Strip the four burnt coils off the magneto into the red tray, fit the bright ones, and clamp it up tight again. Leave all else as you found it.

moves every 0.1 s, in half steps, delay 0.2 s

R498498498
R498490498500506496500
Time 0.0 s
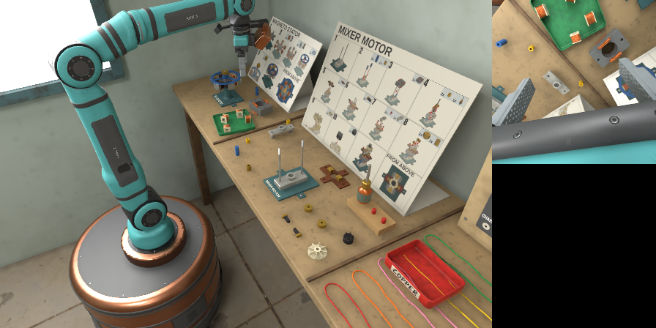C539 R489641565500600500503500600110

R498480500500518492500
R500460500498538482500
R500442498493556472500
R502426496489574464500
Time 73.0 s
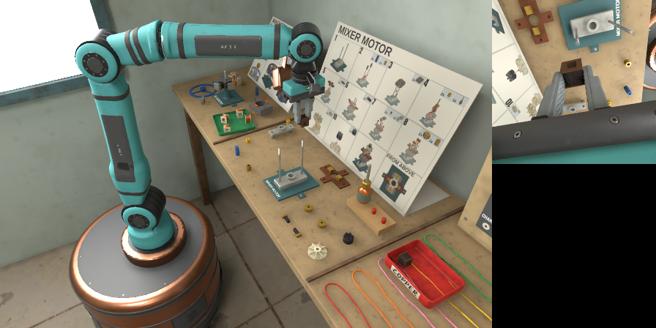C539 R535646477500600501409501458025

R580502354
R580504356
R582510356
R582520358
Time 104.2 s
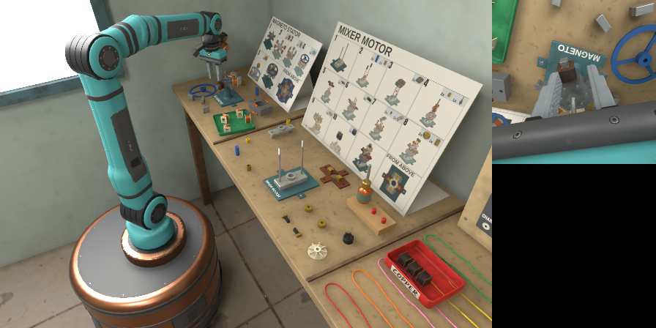C539 R457672611499600501418499558035

R498522498500500500465
hold
hold
hold
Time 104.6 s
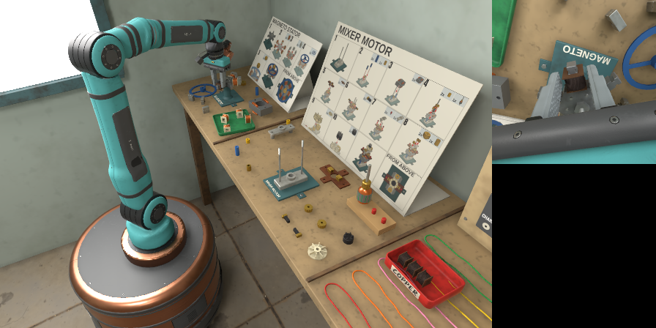C539 R459679610500600500418500558025

R498500498
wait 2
R488500486
R479500473
R469500459
R467498449
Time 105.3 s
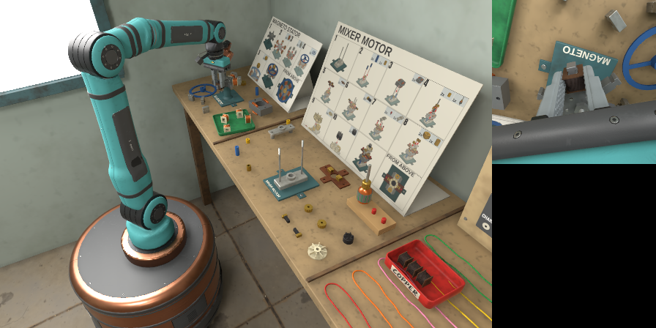C539 R459679609500600500419500558025

R474494427500498500500
R487490398500496500500
R505482368500494500500
R518478347500492500500
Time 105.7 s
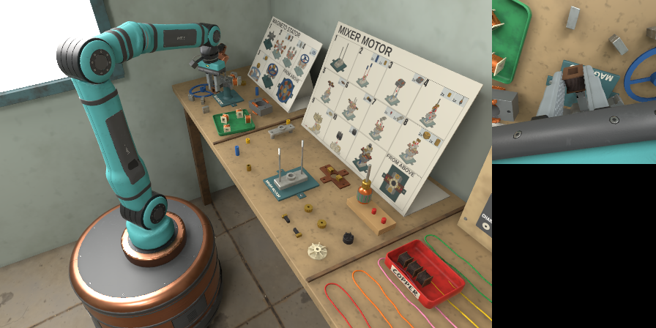C539 R454679600500600500418500557025

R526476335500492498500
R528474331498490498500
R530474331498490498500
R530474333498490498500
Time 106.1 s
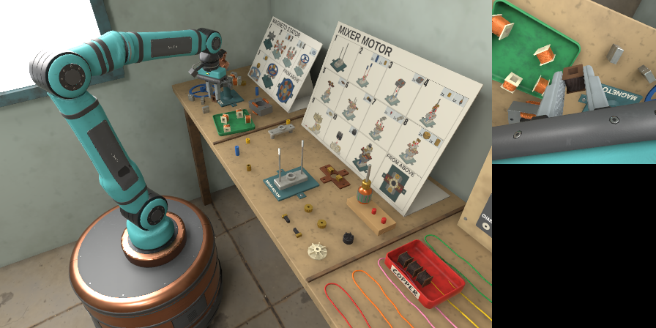C539 R457676575500600501416499554025

R534476337498490498500
R538474339498490498500
R542474347498488500500
R544476353498488500500
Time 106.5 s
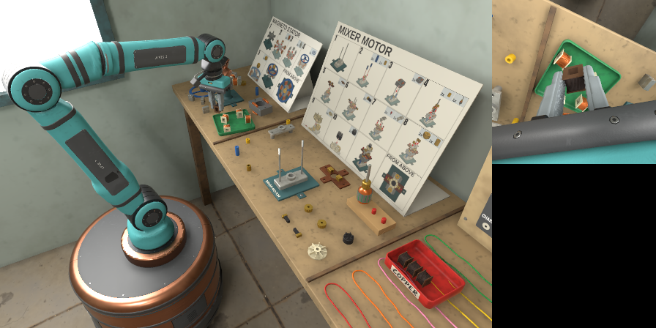C539 R463672546500600501413499549025

R546476359496488500500
R548476359496488498500
R552476359496488498500
R554476359498486498500
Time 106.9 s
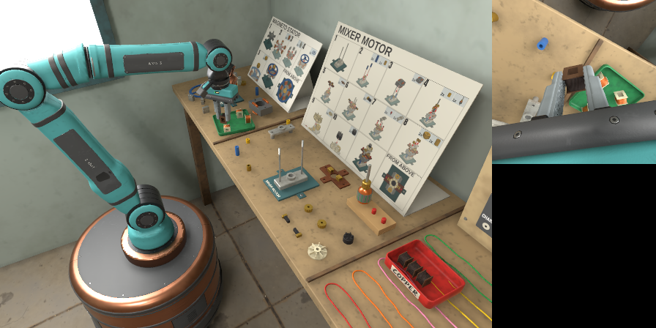C539 R470668522499600501409499542025

R558474356498486498500
R560474350498486500500
R562474344496486500500
R566476342496486500500
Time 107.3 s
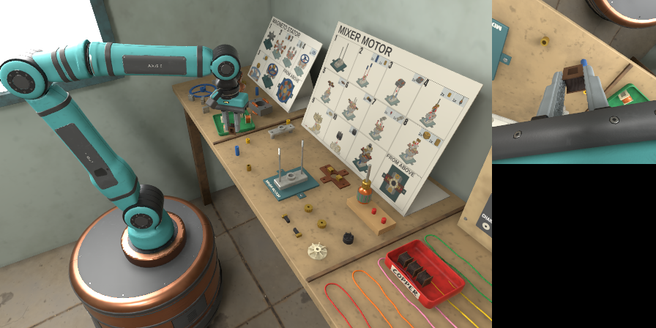C539 R480664498500600502406499535025

R570480342496484500500
R576484344498482500500
R582492348498482500500
R590500354498482498500
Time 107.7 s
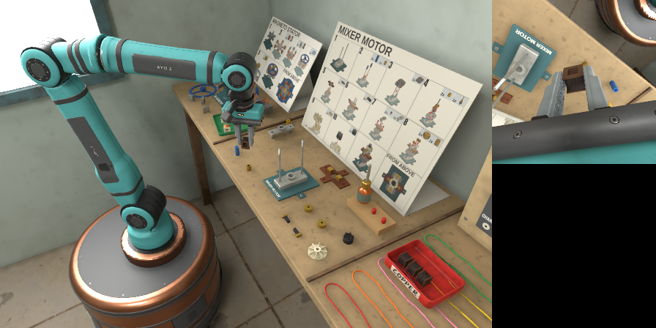C539 R491661471500600501404499527025

R598508357498480498500
R605516363498480498500
R609522367498478500500
R611528371498478500500
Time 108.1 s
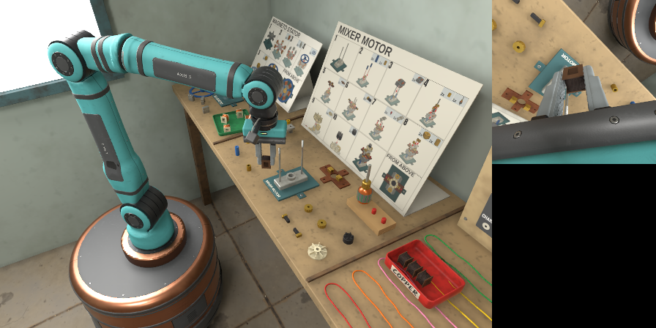C539 R506661447500600501401500516025

R613532373498478500500
R615534375498478498500
R617534375498478498500
R619532379498478498500
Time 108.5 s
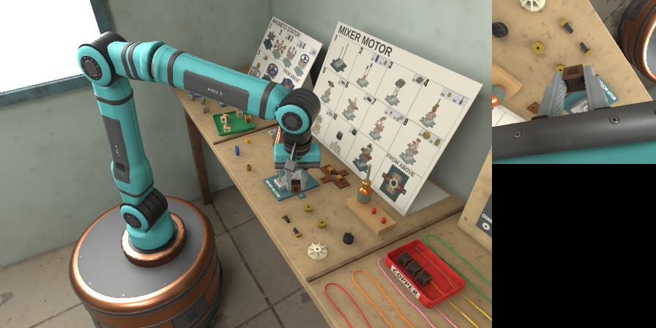C539 R525666425499600501400499503025

R621532381498476500500
R625534387498476500500
R627534391498476498500
R631534397498476498500
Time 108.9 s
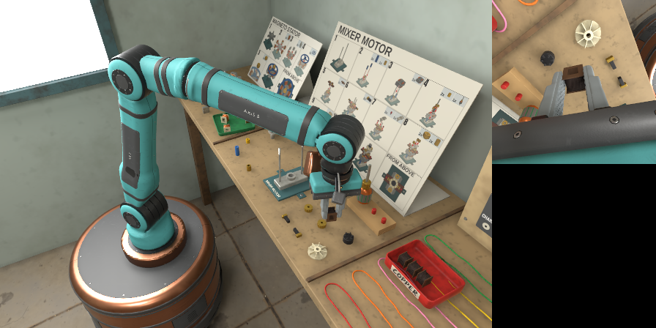C539 R545672404499600501401500489025

R634532403498476498500
R638532407498476500500
R640532410498476498500
R636530413500476498500
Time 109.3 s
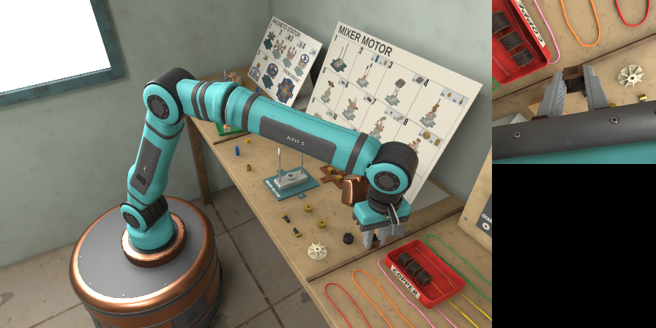C539 R568678386500600501403500475025

R624528421500476498500
R598522438500482498500
R569514458498486498500
R537504479
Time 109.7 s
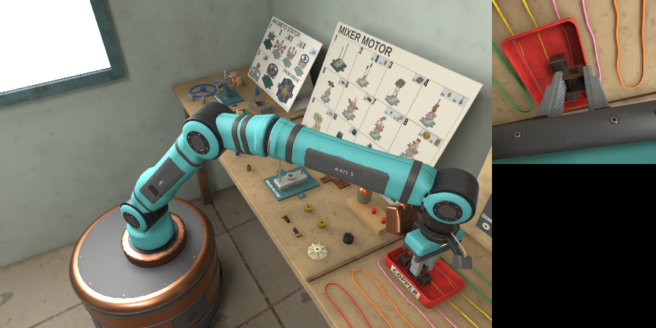C539 R590683371500600501408500462025

hold
R502498500
R498498502500500500500
hold
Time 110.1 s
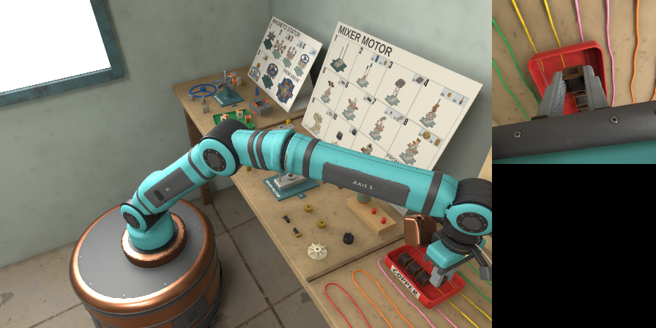C539 R597685367500600500409500458025

R498500502
R500514502
R500528502
R500542504
R498546504
R498536504
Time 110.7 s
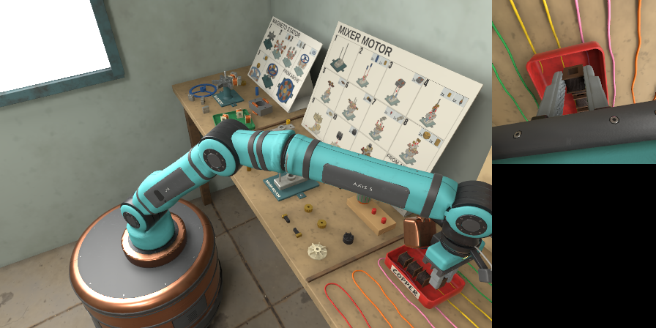C539 R598687367500600500409500458025

R498524502
R498510502
hold
hold
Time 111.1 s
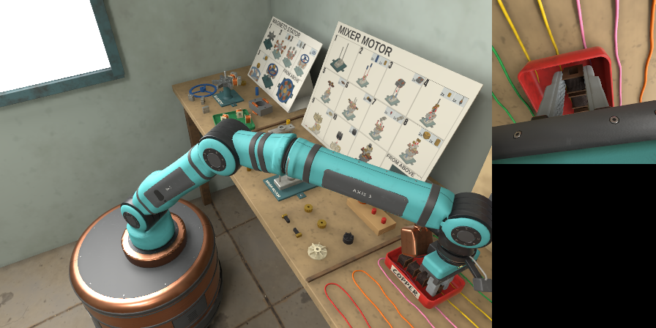C539 R598695367500600500409500458025

R498498502
hold
R498498504
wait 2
R498498504
hold
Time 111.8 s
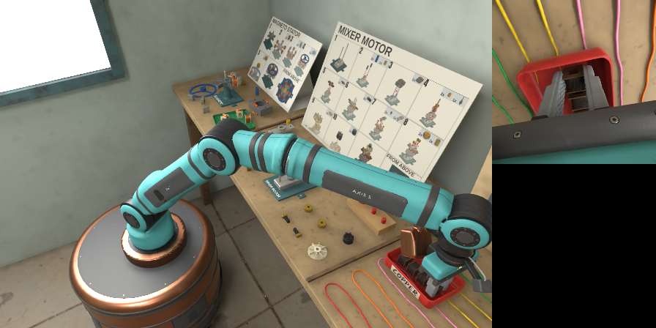C539 R598695367500600500409500458025

hold
R498498502500500500510
hold
R498498502
hold
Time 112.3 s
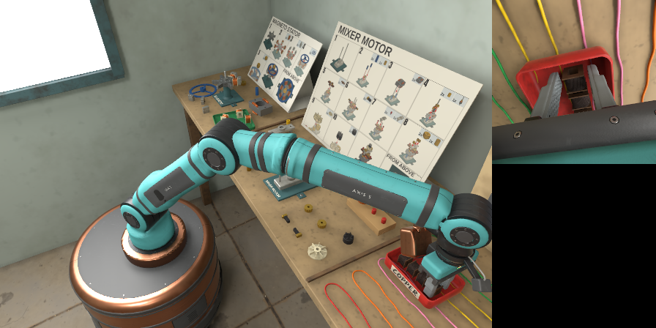C539 R598696368500600500409500458035

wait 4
R498494502
hold
hold
hold
R498492500
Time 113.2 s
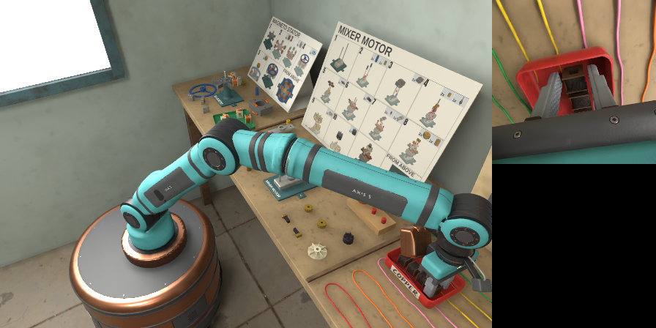C539 R597695368500600500409500458035

R498472500
R494446506
R479420531
R460406561500502500500
R436406594500504500500
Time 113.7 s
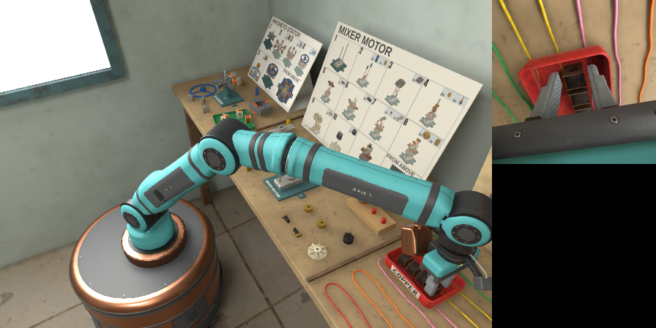C539 R597692368500600500409500458035

R423412614
R415422626500504500500
R413426632500504500500
R411428632500504500500
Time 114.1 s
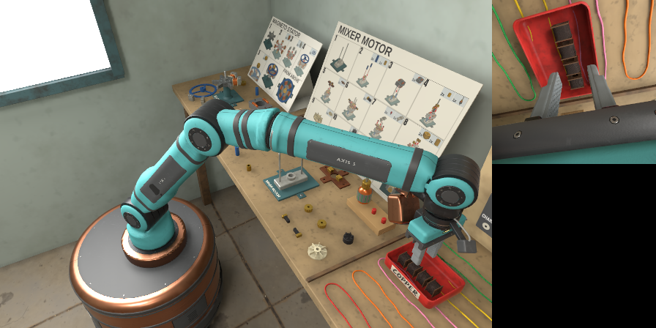C539 R589677381500600500409500459035

R411428632500504500500
R411428632502504500500
R411430632502504500500
R413434634502504500500
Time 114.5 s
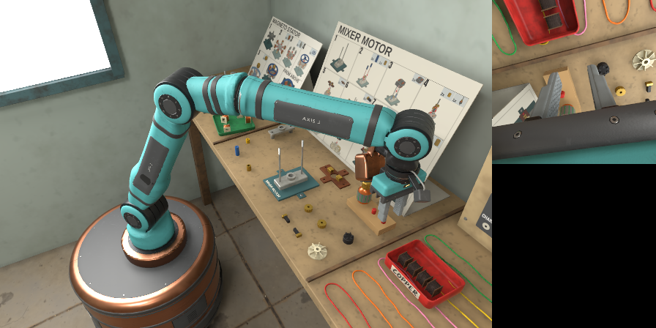C539 R574665403500600499408500461035

R413440638500504502500
R411454640500504502500
R412470644500506502500
R412484646
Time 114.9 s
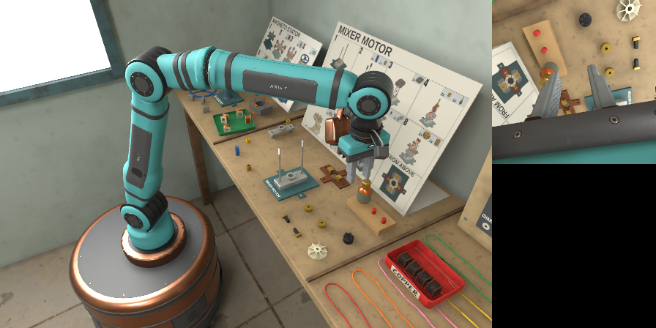C539 R559654426501600500407500464035

R412492648502506500503
R412496650
R414498650502504500500
R416498650502504500500
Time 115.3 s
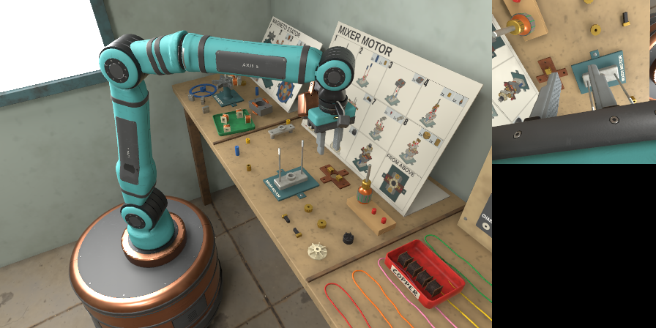C539 R544651450500600499406500466038

R416498650502506500500
R416498650
R418498650502504500500
R420498652502504500500
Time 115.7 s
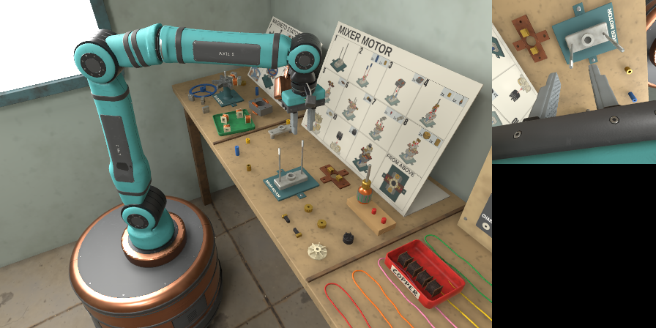C539 R530651476500600500405500469038

R422498652502506500500
R422498654
R422498654502504500500
R424504654502504500500
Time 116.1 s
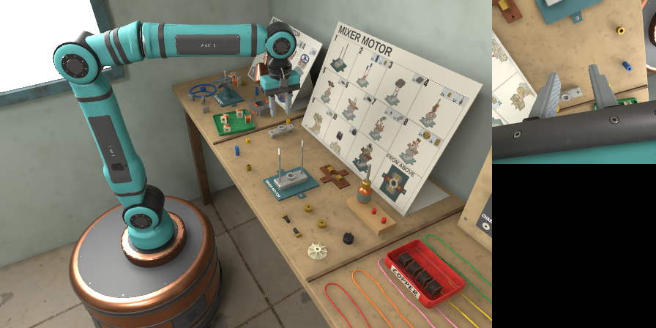C539 R516651501500600499404500472038

R424510654502506500500
R426524652
R428536650502504502500
R432554646502504502500
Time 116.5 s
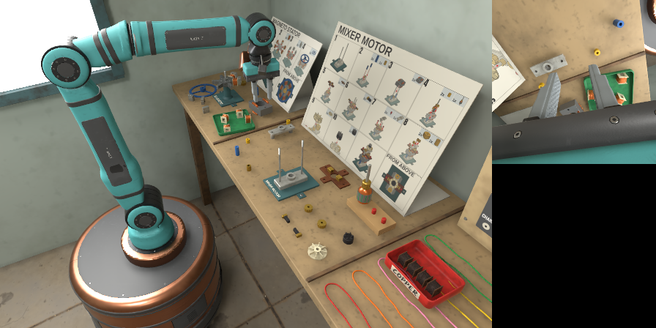C539 R503652527501600499403500475038

R436568644502506502500
R439582638
R443592631502504500500
R449604613
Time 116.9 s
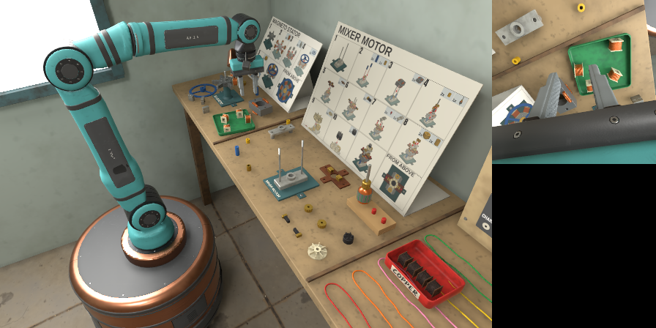C539 R491660552500600499403500478038

R458612595502502500500
R472602561
R485580534
R496546512
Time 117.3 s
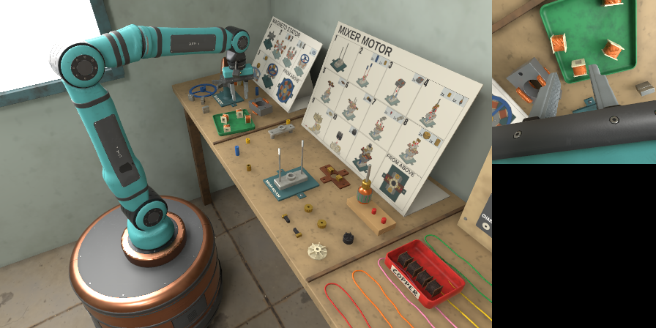C539 R482677573500600499402500479038

hold
R500504500502502500500
hold
hold
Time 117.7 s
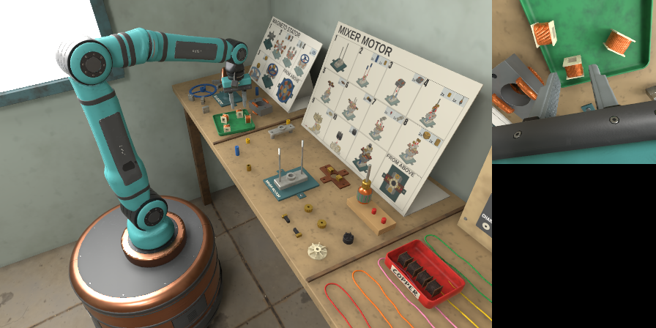C539 R480688577500600499402500480038

R498512498
R500528496
R500538496
R500536498
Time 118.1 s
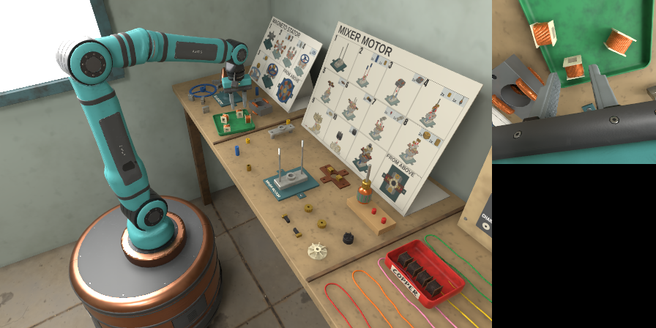C539 R480688577500600500402500481038

R498524498
R498514498
R498504498
hold
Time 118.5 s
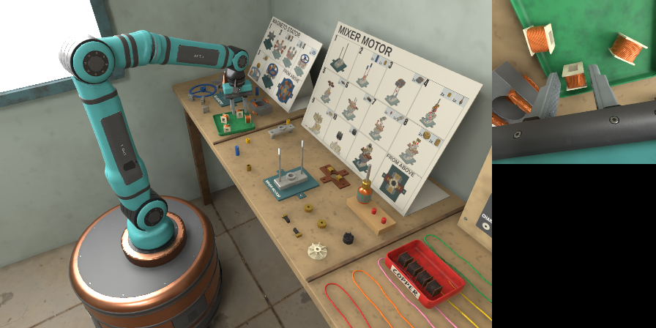C539 R480695577500600500402500481038

hold
R498496498500500500462
hold
hold
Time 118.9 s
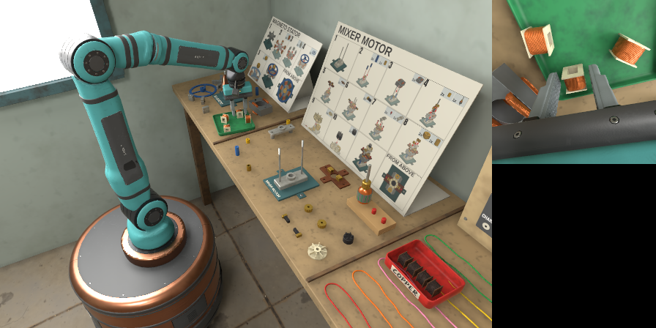C539 R480696577500600500402500481038

hold
R498498500
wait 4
R498498496
hold
hold
R498478496
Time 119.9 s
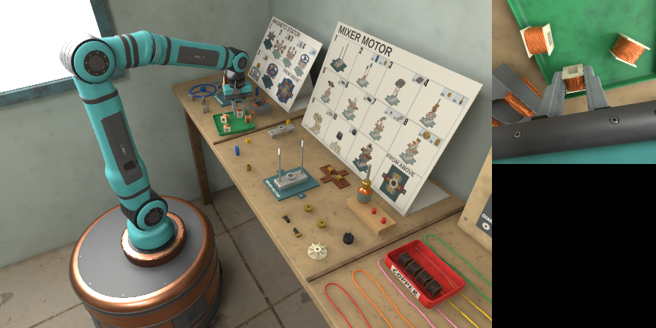C539 R480696577500600500402500481025

R496456500500504500500
R482428514500516500500
R463416533500532500500
R437412558500552500500
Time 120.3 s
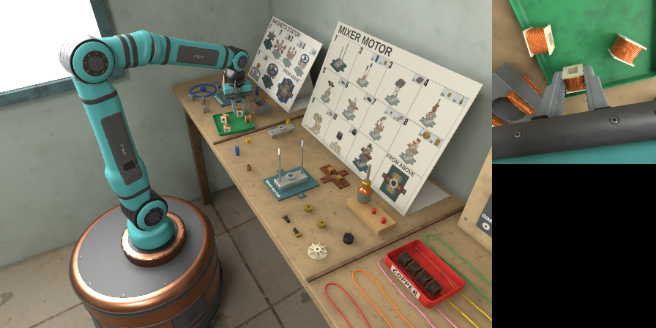C539 R480693577500600500402500481025

R418416574500570500500
R406422584502580500500
R404430586502580500500
R414444576502572500500
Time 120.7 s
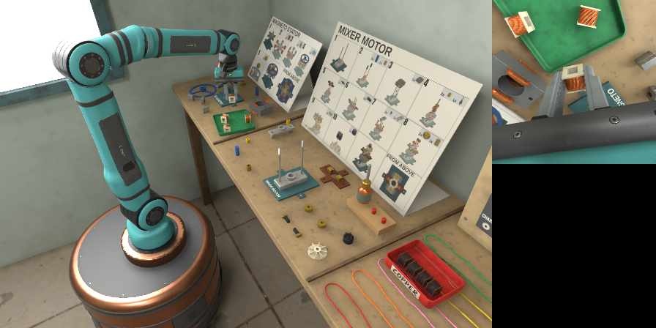C539 R472679585500600499400500507025

R430464564500560502500
R453504543500540502500
R471542525500524502500
R486560510
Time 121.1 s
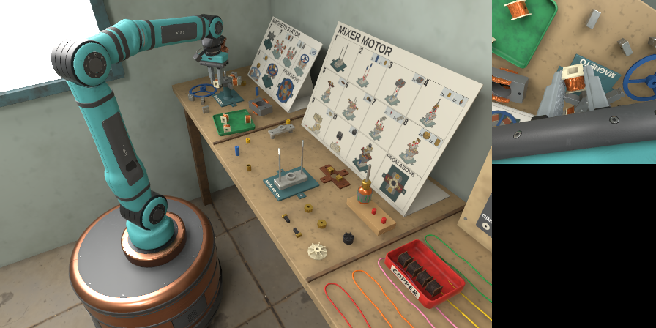C539 R457669598501600500413501549025

R494556502
R498534498
hold
hold
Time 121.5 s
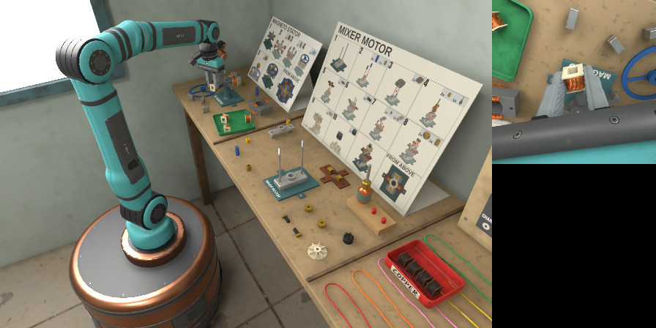C539 R454677602500600499418500558025

hold
R500496504
R500496508
R504496512
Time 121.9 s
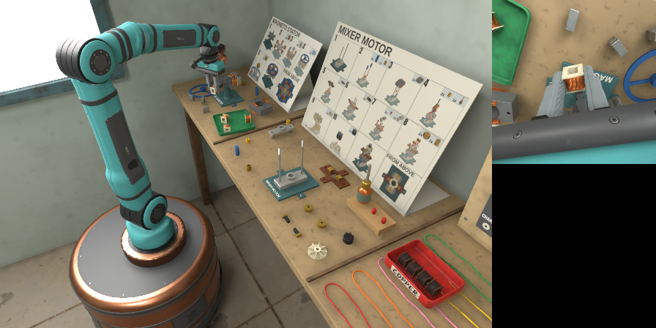C539 R454679602500600500418500558025

R506498512
R508496512
R508496512
R508496514
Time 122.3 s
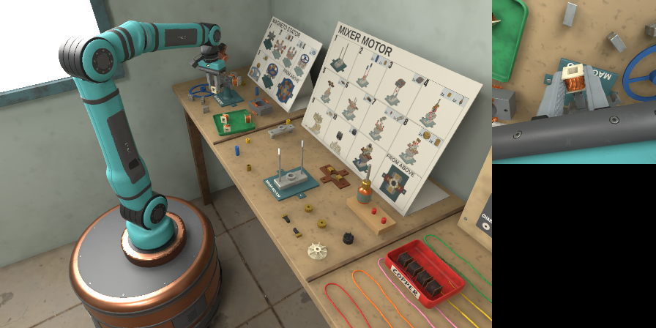C539 R455679604500600500418500558025

R510498516
R512498518
R512498520
R512496518
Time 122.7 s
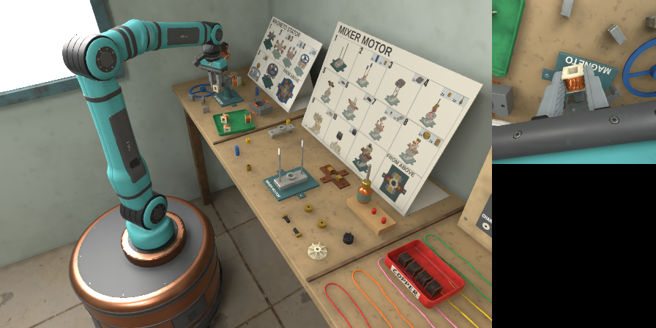C539 R457679607500600500418500558025

R510496514
R508496512
R506498508
R502498506
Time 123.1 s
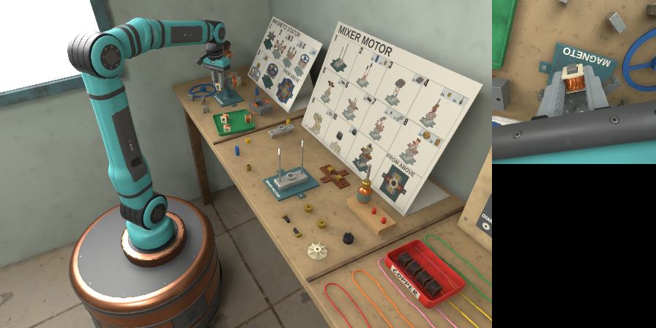C539 R459679610500600500418500558025

hold
R500498500502502498500
hold
hold
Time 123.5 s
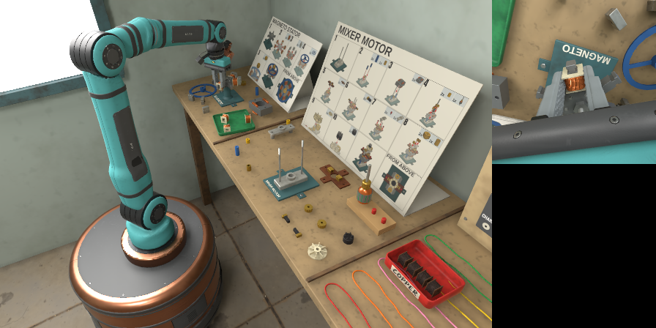C539 R460679611499600499418500558025

R500498500500500500510
R500498500500500500508
hold
hold
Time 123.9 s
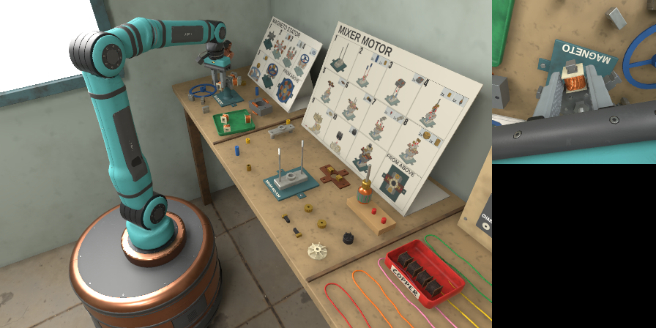C539 R460679611500600500419500558035

hold
hold
R498476498
R494456500
R482444502
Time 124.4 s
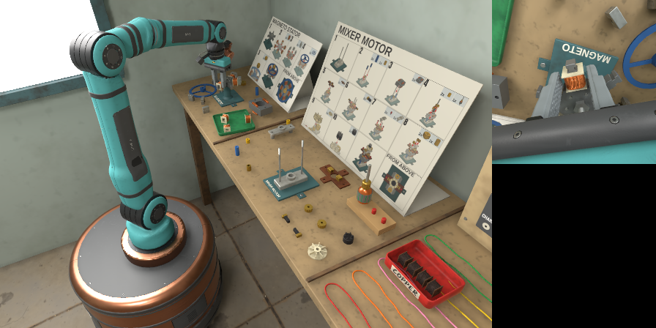C539 R460679611500600500419500558033

R464454507500500500507
R430484516
R399514525
R377542531500498500500
